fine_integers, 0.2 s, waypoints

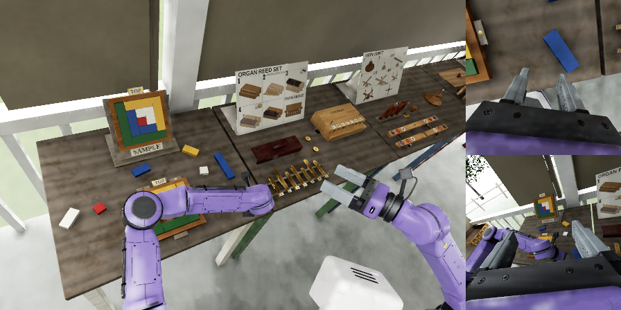R 413 -153 470, 63 73 -26, 69 -68 -24, 94. L 508 -8 89, 34 3 -94, 8 -100 0, 49. Base. Camera 47 239 1003, 59 -19 -78, -2 -97 22
41305,-15256,46964,-19925,-6176,-13562,9400,50767,-795,8941,-30763,-1244,-5440,4917,0,0,0

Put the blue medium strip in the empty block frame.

41308,-15248,46959,-19913,-6181,-13560,9400,53417,-2048,8211,-29642,-6014,-5382,4917,2,0,-7
